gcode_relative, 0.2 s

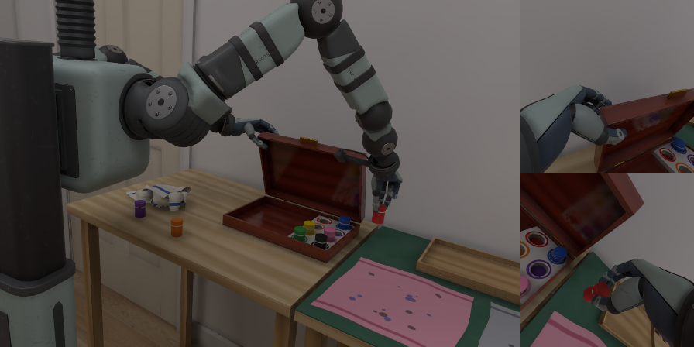R 429 -540 128, 0 -1 -100, 97 -23 0, 22, tips 13 21 104, 20 55 105, 5 56 105, -8 36 47. L 529 -204 210, 5 -84 -54, -94 15 -32, 46, tips 13 -10 104, 18 -68 105, 3 -69 105, -10 -69 102. Base. Camera -525 -651 470, 87 39 -30, 43 -90 8

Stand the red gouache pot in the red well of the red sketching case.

T1 G91 G1 X-0.6 Y-0.7 Z-0.4 A0.0 B0.0 C0.0 S7.2
T2 G91 G1 X28.1 Y-4.4 Z1.9 A0.8 B6.0 C0.0 S45.6
